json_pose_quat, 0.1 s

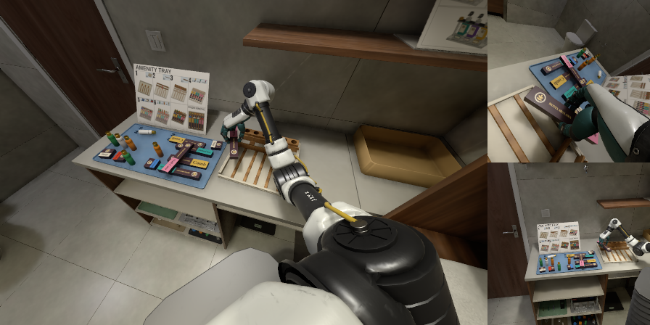R 548 -295 118, 0 0 -100, 45 89 0, 30, tips 16 24 124, 22 70 127, 3 69 127, -10 40 66, -22 39 60. Base. Head -32 47. Camera 83 -46 579, 55 -36 -76, -52 -85 2
{"arm": {"position": [0.548, -0.295, 0.118], "rotation": [0.001, -0.233, -0.972, -0.002], "gripper": 0.030, "thumb": [0.016, 0.024, 0.124], "index": [0.022, 0.070, 0.127], "middle": [0.003, 0.069, 0.127], "ring": [-0.010, 0.040, 0.066], "little": [-0.022, 0.039, 0.060]}, "base": [0.000, 0.000, 0.000], "head": [-0.551, 0.815]}

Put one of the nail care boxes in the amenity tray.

{"arm": {"position": [0.549, -0.296, 0.117], "gripper": 0.015, "thumb": [0.015, 0.031, 0.123], "index": [0.022, 0.068, 0.127], "middle": [0.004, 0.065, 0.125], "little": [-0.021, 0.039, 0.060]}, "base": [-0.001, 0.001, -0.010]}
